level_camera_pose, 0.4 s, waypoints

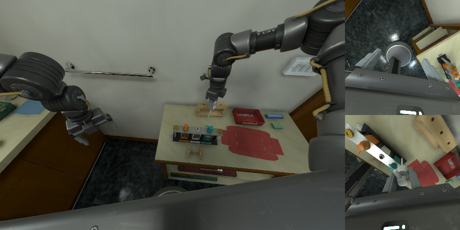R 217 455 426, 10 99 -8, 63 0 78, 31. L -304 436 238, 0 100 0, 81 0 58, 110. Camera 1539, 0 79 62, 100 0 0
R554614356510599492563500578031 L424609310500600500581500558110

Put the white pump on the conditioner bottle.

R548614350512599500495501600018
